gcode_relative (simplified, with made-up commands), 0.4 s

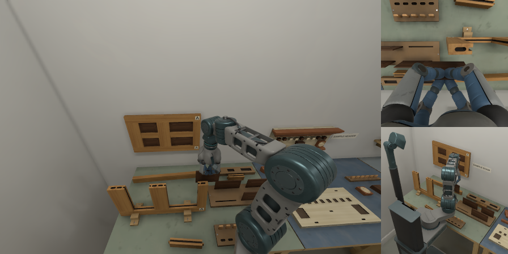R 456 47 268, 0 0 -100, 71 71 0, 5, tips 0 -12 155, 12 0 155, 0 12 155, -12 0 156. Base. Camera 30 157 785, 85 -5 -52, -5 -100 0

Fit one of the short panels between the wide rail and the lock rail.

G91 G1 X-3.7 Y88.5 Z36.8 A0.0 B0.0 C0.0 S0.0
